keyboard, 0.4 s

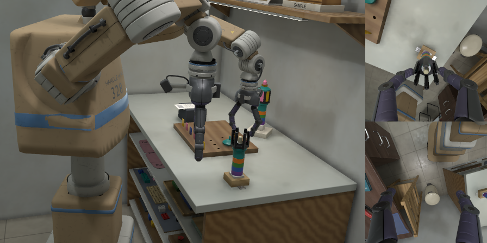R 50 347 853, 0 100 0, 1 0 100, 126, tips 0 -74 146, 0 74 147. L 235 502 1350, -2 100 -3, 76 0 -65, 52, tips 0 34 146, 0 -34 146. Base. Camera 701, 2 34 94, 100 -5 0

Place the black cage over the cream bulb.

L> z15 thumb 0 8 0 index 0 -9 0
